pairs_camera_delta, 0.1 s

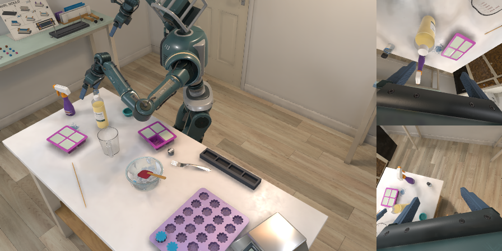R -398 -524 1746, -53 55 64, 24 -64 74, 101. L -490 -169 1573, -48 63 61, -33 51 -79, 110. Base. Camera 2053, -2 -76 -65

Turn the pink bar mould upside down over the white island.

R: position x=+0 y=+0 z=+0 | L: position x=-3 y=+7 z=-5 rotation rx=-2.0 ry=+3.1 rz=+3.7 grip=-3 | base forward=+0 left=+0 turn_left=+0.0
